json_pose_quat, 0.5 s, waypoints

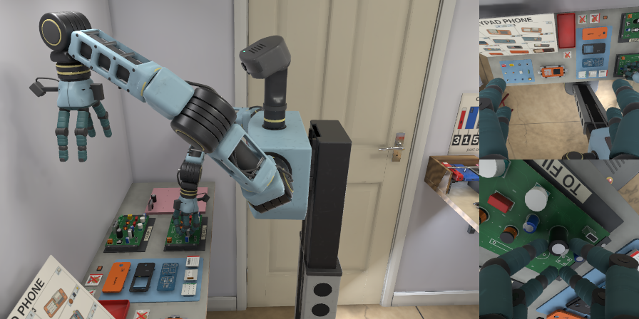R 357 -102 41, 14 15 -98, -68 73 1, 22, tips 18 -20 131, 19 18 131, -19 8 131, -19 -9 131. L 454 297 534, 0 0 -100, 0 -100 0, 112, tips 19 66 131, 19 -66 131, -19 -66 131, -19 66 131. Base. Camera 103 998 813, 4 -91 -41, -100 -5 0
{"right": {"position": [0.357, -0.102, 0.041], "rotation": [0.094, -0.363, 0.926, 0.043], "gripper": 0.022, "thumb": [0.018, -0.020, 0.131], "index": [0.019, 0.018, 0.131], "middle": [-0.019, 0.008, 0.131], "ring": [-0.019, -0.009, 0.131]}, "left": {"position": [0.454, 0.297, 0.534], "rotation": [0.001, 1.000, 0.000, -0.001], "gripper": 0.112, "thumb": [0.019, 0.066, 0.131], "index": [0.019, -0.066, 0.131], "middle": [-0.019, -0.066, 0.131], "ring": [-0.019, 0.066, 0.131]}, "base": [0.000, 0.000, 0.000]}

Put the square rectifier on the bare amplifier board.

{"right": {"position": [0.361, -0.123, 0.072], "rotation": [0.100, -0.340, 0.934, 0.042], "gripper": 0.027, "thumb": [0.018, -0.022, 0.131], "index": [0.019, 0.022, 0.131], "middle": [-0.019, 0.021, 0.131], "ring": [-0.019, -0.021, 0.131]}, "left": {"rotation": [0.001, 1.000, 0.000, 0.000]}}
